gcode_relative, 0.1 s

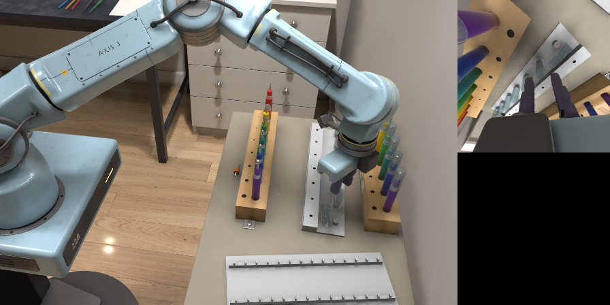R 687 126 75, -1 -1 -100, -67 -74 1, 26. Camera 546 -500 684, -11 74 -67, 99 15 1

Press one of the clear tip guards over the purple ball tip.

G91 G1 X-0.2 Y-0.1 Z-5.2
